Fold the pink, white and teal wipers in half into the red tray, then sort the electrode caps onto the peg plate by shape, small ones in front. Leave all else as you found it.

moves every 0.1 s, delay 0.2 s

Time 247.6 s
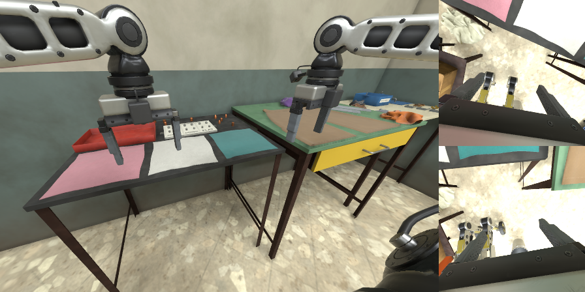C529 R560538342500600500587500550110e606494288 L464540319500600500586500550110e424496260 E471529

hold
E510508
E535528
E567553
E592573
E599578
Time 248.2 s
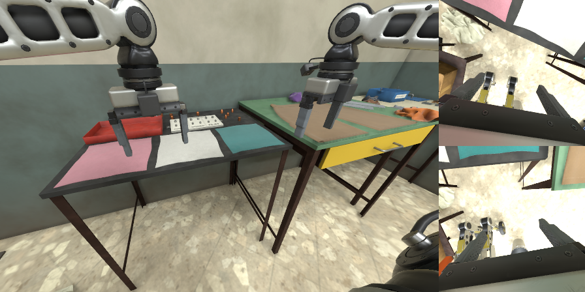C534 R573536336500600500592500540110e613492276 L475538324500600500592500540110e429494269 E477534

E583565
E551541
hold
hold
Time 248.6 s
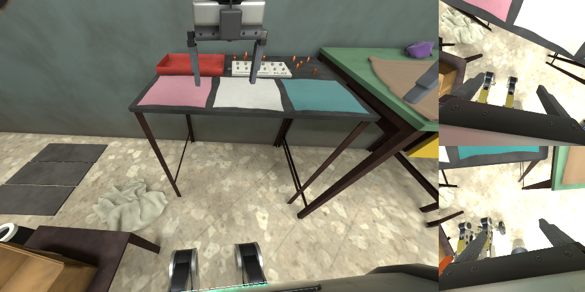C551 R607530308500600500600500504110e623486238 L511532332500600500600500504110e448488298 E498551

hold
hold
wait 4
R500501500e501498500 L500501500e499498501
Re502496500 Le498495502
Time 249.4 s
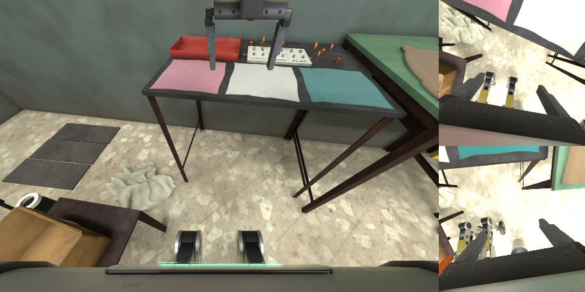C552 R609530305500600500600500502110e623485236 L514531333500600500600500502110e450488300 E500552

Re503495500 Le498494502
Re504494500 Le498493503
Re504493500 Le497492503
Re504491500 Le497490503
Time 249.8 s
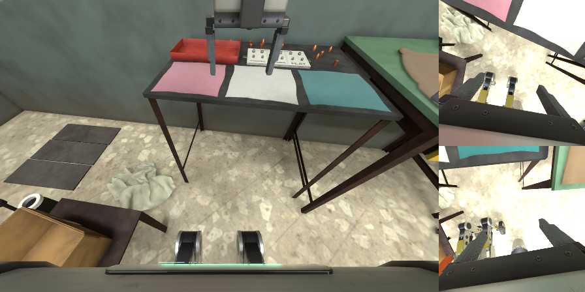C552 R609535305500600500600500502110e624488235 L514536333500600500600500502110e449490301 E500552

Re504490500 Le497490504
Re505489500 Le497488504
Re505489500 Le497488504
Re504488500 Le498488504
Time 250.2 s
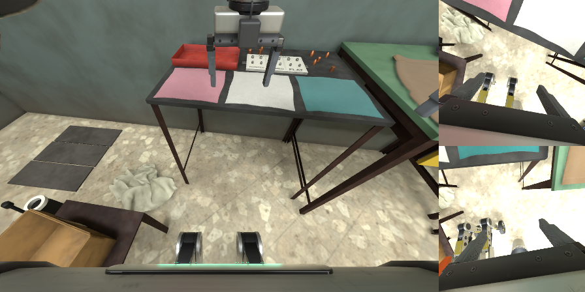C552 R609543305500600500600500502110e626492236 L514544333500600500600500502110e448494302 E500552

Re504488501 Le498488504
Re504488501 Le498488504
Re504487501 Le499488504
Re503486501 Le499488503
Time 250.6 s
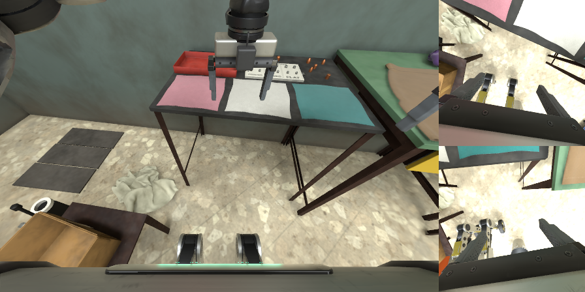C552 R609550305500600500600500502110e627495236 L514552333500600500600500502110e447496304 E500552

Re503487501 Le499488503
Re503487502 Le499488503
Re503486502 Le500488503
Re502486502 Le500489503
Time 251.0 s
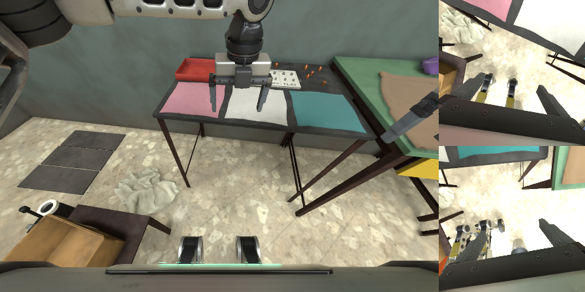C552 R609561305500600500600500502110e629499237 L514563333500600500600500502110e447501305 E500552

Re502488502 Le500491502
Re501491502 Le500492502
R500499500e501493501 L500499500e500494501
Re501494501 Le500495501
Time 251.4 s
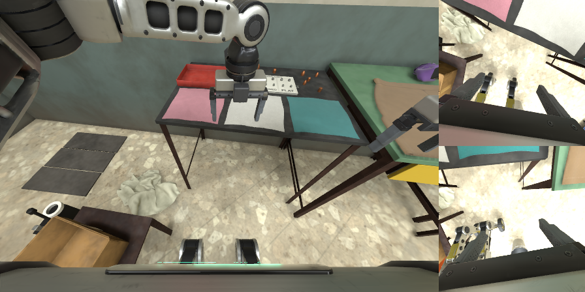C552 R609567305500600500600500502110e630500237 L514569333500600500600500502110e447504306 E500552

L500499500
R500499500
hold
hold
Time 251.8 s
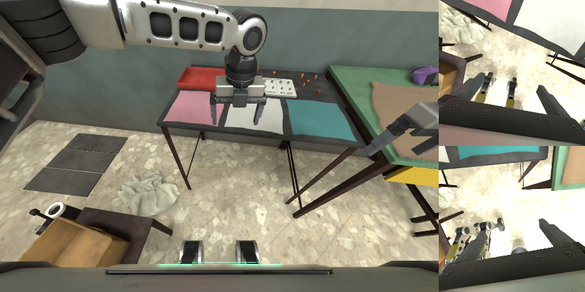C552 R609569305500600500600500502110e630501238 L514571333500600500600500502110e447505307 E500552

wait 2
L496500498500502500500
L490501496500505500494
L482502493500510500500
L475503490500514500494
